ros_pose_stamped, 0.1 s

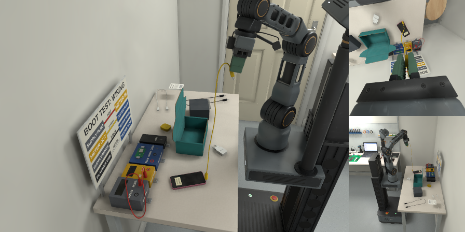R 270 215 1330, 18 18 -97, -7 98 17, 11. Base. Camera 306 1020 1682, 18 -81 -56, -98 -19 -4
pose: {position: {x: 0.2702, y: 0.2146, z: 1.3301}, orientation: {x: -0.025, y: 0.992, z: 0.088, w: 0.091}}
gripper: {position: 0.0107}
base: {forward: 0.0000, left: 0.0000, turn_left: 0.000}

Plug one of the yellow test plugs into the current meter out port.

pose: {position: {x: 0.2726, y: 0.2711, z: 1.2839}, orientation: {x: -0.100, y: 0.988, z: 0.075, w: 0.088}}
gripper: {position: 0.0001}
